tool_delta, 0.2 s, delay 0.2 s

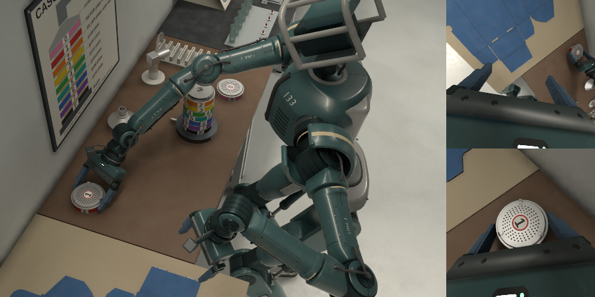R -274 1361 999, -47 71 -53, -75 0 66, 100. L 32 1127 679, -36 93 9, -42 -25 87, 110. Base. Camera 2141, 6 74 66, 100 -9 0

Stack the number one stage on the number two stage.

R501500498500500500488 L500500500
